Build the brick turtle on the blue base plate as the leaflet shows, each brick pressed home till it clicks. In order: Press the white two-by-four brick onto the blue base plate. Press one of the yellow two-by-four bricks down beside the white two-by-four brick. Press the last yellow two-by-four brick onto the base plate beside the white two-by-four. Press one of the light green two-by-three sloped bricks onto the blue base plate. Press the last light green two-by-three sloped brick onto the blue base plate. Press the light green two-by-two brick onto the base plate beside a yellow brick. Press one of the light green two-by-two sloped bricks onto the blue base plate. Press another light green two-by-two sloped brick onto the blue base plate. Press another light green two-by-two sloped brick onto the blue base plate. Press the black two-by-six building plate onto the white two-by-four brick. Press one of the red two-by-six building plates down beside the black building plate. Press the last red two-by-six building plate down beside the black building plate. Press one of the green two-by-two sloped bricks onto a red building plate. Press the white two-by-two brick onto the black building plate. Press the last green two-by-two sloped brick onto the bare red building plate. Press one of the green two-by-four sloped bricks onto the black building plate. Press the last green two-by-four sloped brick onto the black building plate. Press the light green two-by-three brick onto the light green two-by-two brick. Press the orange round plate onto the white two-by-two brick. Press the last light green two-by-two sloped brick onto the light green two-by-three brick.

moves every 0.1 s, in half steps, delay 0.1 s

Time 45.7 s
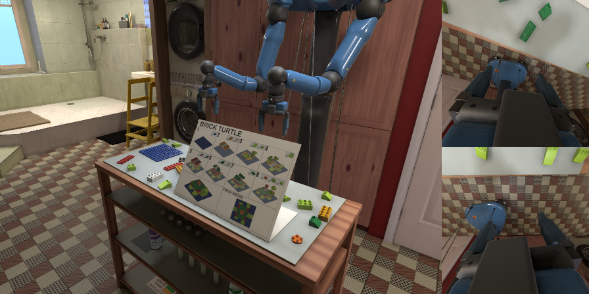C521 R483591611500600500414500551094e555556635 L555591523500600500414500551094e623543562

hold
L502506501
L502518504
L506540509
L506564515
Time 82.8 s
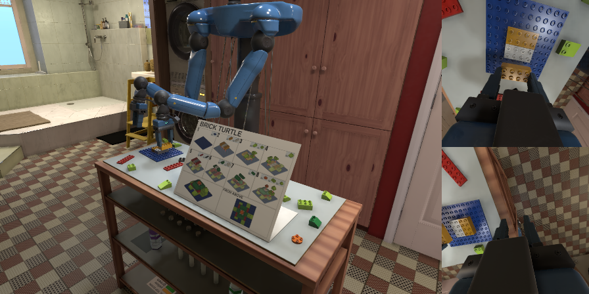C521 R384611610484598489431497572035e452590657 L430622570500600500570500571057e506580588

hold
L501502498500500500500
L500500500
hold
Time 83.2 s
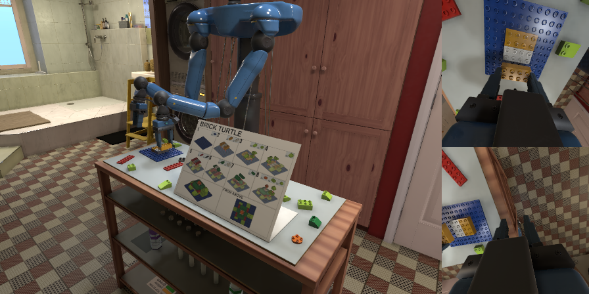C521 R384611610484598489431497572035e452590657 L429623571500600500571500570057e506580588

hold
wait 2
L501508498
L499518497500502500500
L498524499
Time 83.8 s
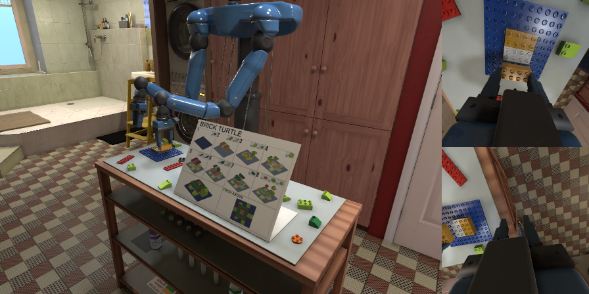C521 R384611610484598489431497572035e452590657 L429624570500600500572500570057e506580588

L499526502
L499520502
L499510502
L499506502
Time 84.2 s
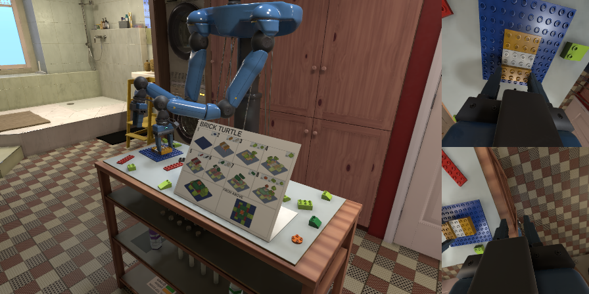C521 R384611610484598489431497572035e452590657 L429629570500600500572500569057e506580588

L502506501
L503514499
L504524500
L507534499
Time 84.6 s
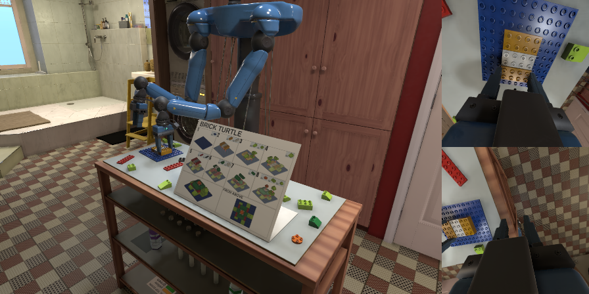C521 R385610610484598489431497572035e452590657 L429630571500600500572500569057e506580588

L507542499
L509542500
hold
hold
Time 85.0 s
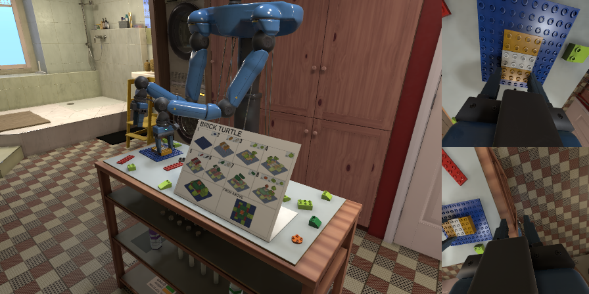C521 R385610611484598488431497572035e453590657 L429631571499600500572501569057e506580588

L504522500
L502504501501500498510
L502500501
hold
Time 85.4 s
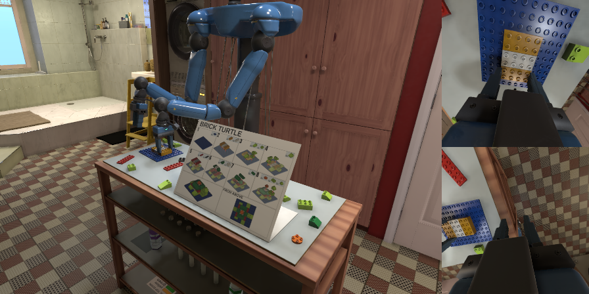C521 R384611610484598489431497572035e452590657 L429631571500600500572500569057e507581588

hold
hold
hold
R503502499500500500496 L498498499
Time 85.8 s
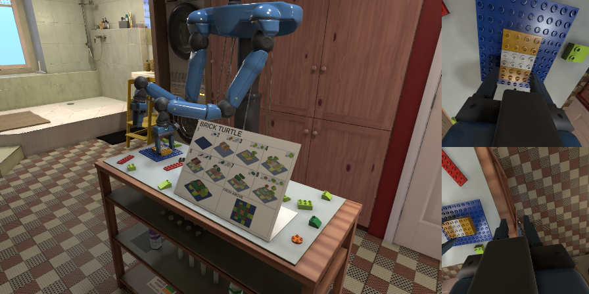C521 R384610610484598489431497572035e452590657 L429631571500600500572500569067e507581588

R513504497501500498500 L498492499
R529506496 L502484496
R555514492502500496500 L510470489
R581522489503502495500 L517456479499500502464
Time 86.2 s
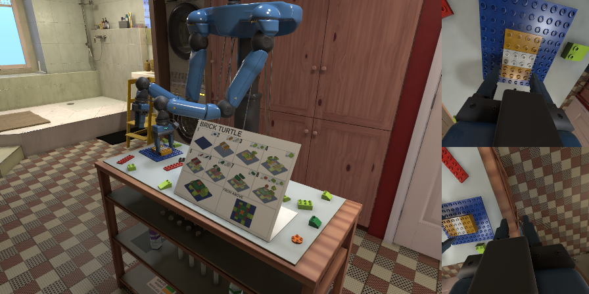C521 R387611610485598489431497572033e454590658 L429629570500600500572500569067e506580588

R601526486503502495500 L528446462498500504500
R612528482504500493500 L536444446497500505500
R619530481503500490500 L538448441496500507500
R618532483504502488500 L534456445496500507500
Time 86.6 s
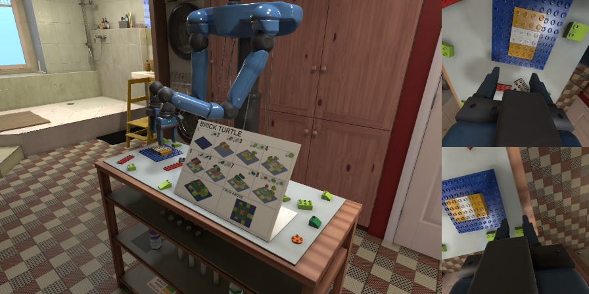C521 R412618606489599492431498573031e465592664 L436616561496600499572504569065e510582585

R606530484504502488500 L524470461496500507500
R591524487503500490500 L513482478497500505500
R565516490502500492500 L506492492496500503500
R539510493501500494500
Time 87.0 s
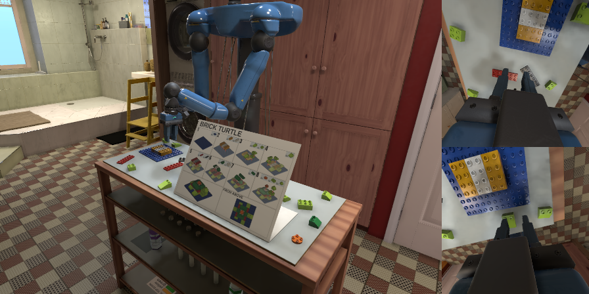C521 R433623603496600495432501573031e471592672 L440610553491600497572509569031e514583583

R517506497 L500500500500500500500
hold
hold
hold
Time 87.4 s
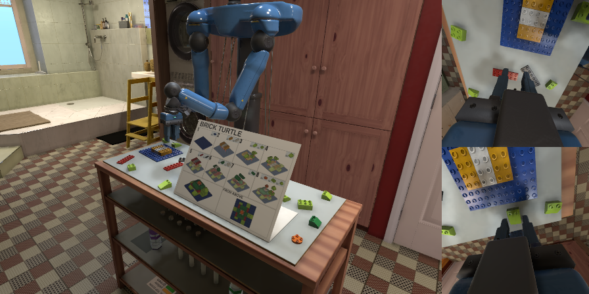C521 R437624602498600495432502573031e471592673 L440610553491600496572509569031e514583583

hold
hold
hold
R498500499
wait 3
R502494501 L500494500
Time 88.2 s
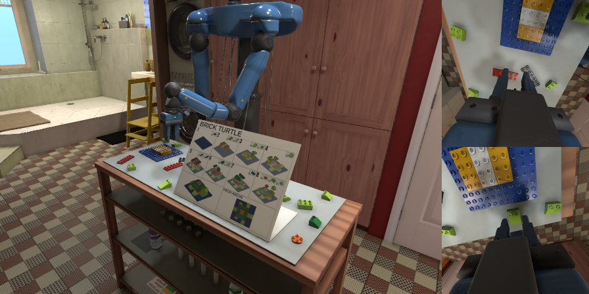C521 R436624602498600495432502573031e471592673 L440610553491600496572509569031e514583583

R502482501e498482499 L500482500e498482499
R500466500e499464497 L500464500e500464500
R500454500e499456497 L500454500e498456499
R500454500e499458497 L502456501e498458499
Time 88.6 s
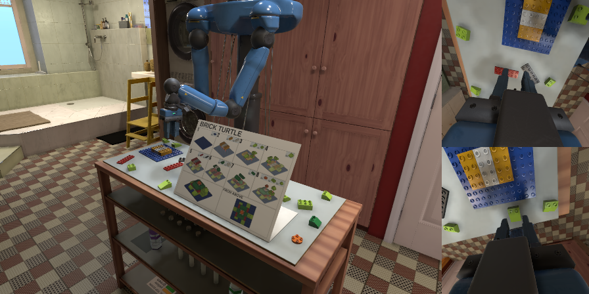C521 R437620602498600495432502573031e471588673 L440606553491600496572509569031e514579583

R500462500e500460500 L500462500e500460500
R500476500e501468503 L500476500e502468501
hold
hold
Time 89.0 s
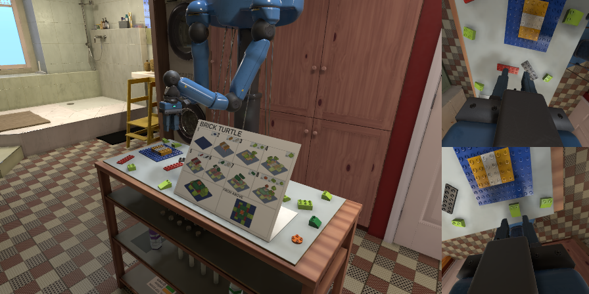C521 R437612602498600495432502573031e471580673 L440598553491600496572509569031e514571583

hold
hold
hold
R500506500
R500518500503500499500
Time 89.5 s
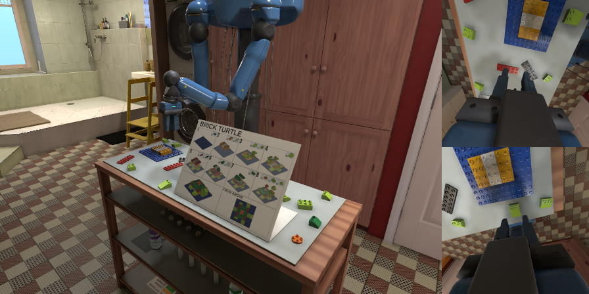C521 R436612602498600495432502573031e471579673 L440598553491600496572509569031e514571583

R502534501504500497500
R501546498504500497500
R501552498505500498500
R501550498
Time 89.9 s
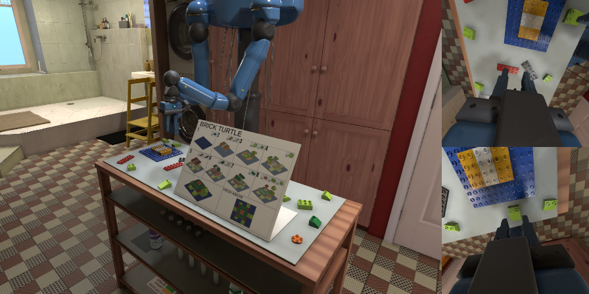C521 R437621602500600498432501573031e471579673 L440598553491600496572509569031e514571583

R501536498503500499500
R500522500
hold
R500502500
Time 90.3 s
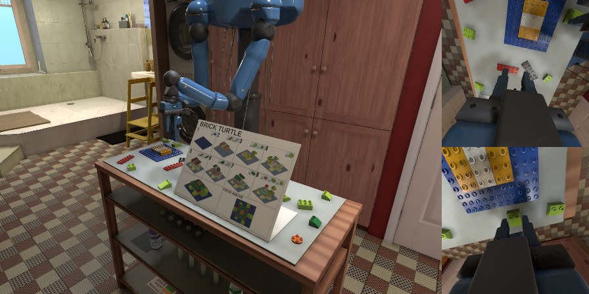C521 R437628602500600500432500573031e471579673 L440598553491600496572509569031e514571583

hold
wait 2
R501504498
R502510496
R504516497
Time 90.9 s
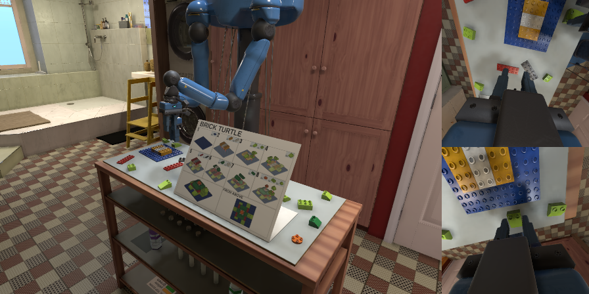C521 R437629601500600500432500573031e471579673 L440598553491600496572509569031e514571583

R503518499
R501512498500498500500
R500508500
R500504500
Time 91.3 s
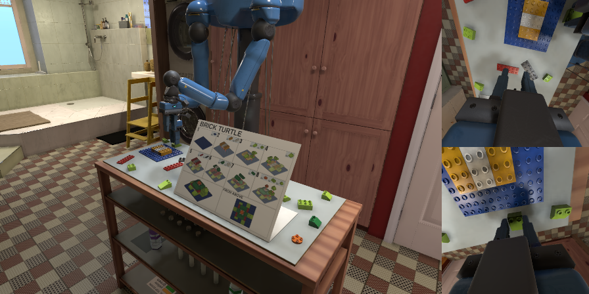C521 R437632601500600500432500573031e471579673 L440598553491600496572509569031e514571583

hold
R500500500500500500483
hold
hold
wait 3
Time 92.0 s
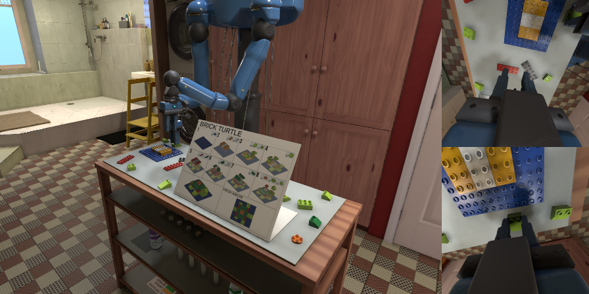C521 R437632601500600500431500573025e471579673 L440598553491600496572509569031e514571583

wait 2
R500494500
R500488500
R499478497
R497468496
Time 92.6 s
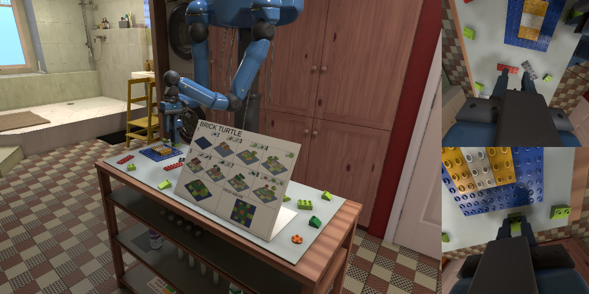C521 R437631601500600500431500573024e471579673 L440598553491600496572509569031e514571583

R488464487
R479464480
R471468472
R469478469
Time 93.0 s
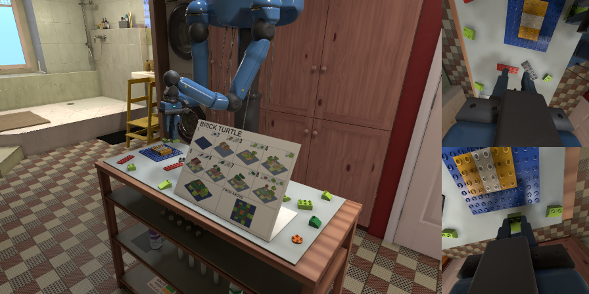C521 R434624598500600500431500573024e469580669 L440598553491600496572509569031e514571583

R470492470500498500500
R471502472
R480508481
R489508490
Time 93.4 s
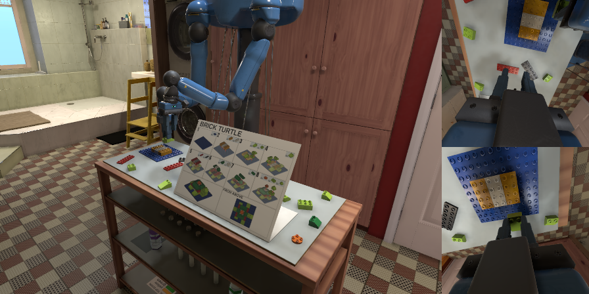C521 R428621592501600500431500572024e465579661 L440598553491600496572509569031e514571583

R496506496
R499504497
hold
hold
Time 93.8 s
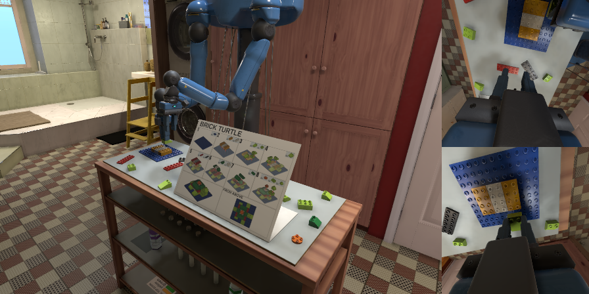C521 R426623590500600500431500572024e464579659 L440598553491600496572509569031e514571583

hold
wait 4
R499508502
R498518504500498500500
R499526502
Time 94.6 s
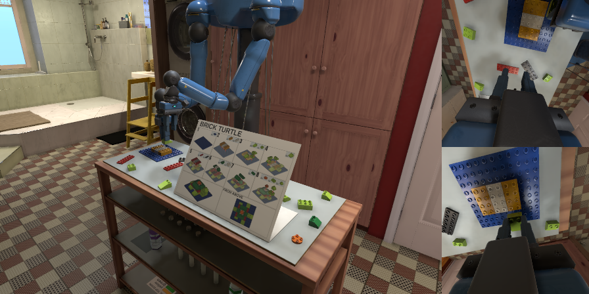C521 R426623590500600500431500572024e464579659 L440598553491600496572509569031e514571583

R498528499
R498520499
R498510499
R500506500
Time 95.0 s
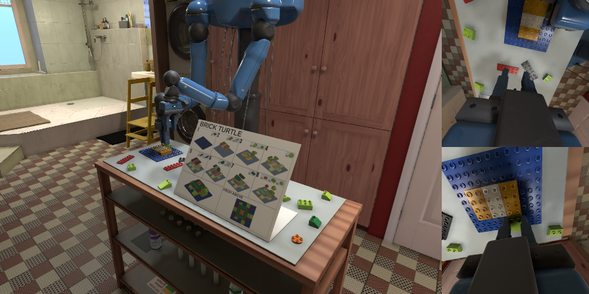C521 R426629590501600500430500572024e464579660 L440598553491600496572509569031e514571583

R500506500
R501512503499500502500
R503522504496500503500
R502532505
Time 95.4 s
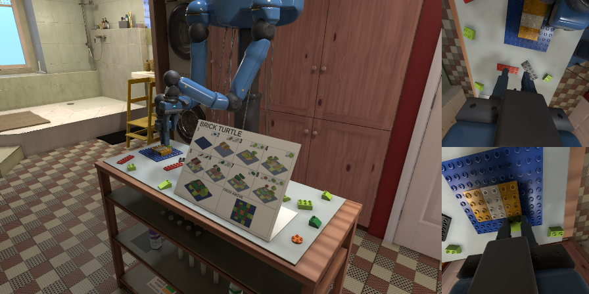C521 R426630590500600500430500572024e464579660 L440598553491600496572509569031e514571583

R503536508
R503538508
hold
hold
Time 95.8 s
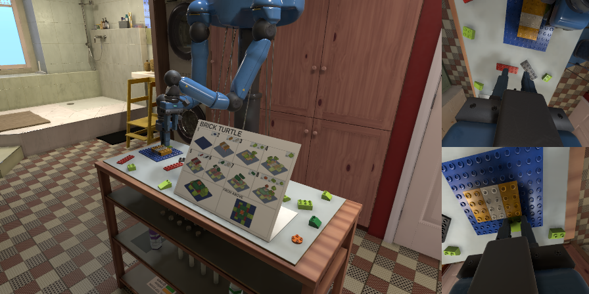C521 R426631590497600497430501572025e465579661 L441598554491599496572510569031e514571583

hold
R502520505
R501504503504500497510
R501500503
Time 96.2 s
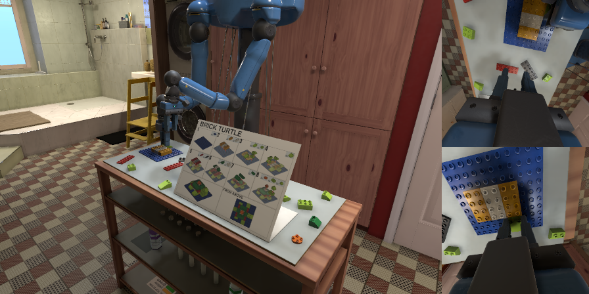C521 R426631590498600497430501572025e465579661 L441598553491599496572509569031e514571583

hold
hold
hold
hold
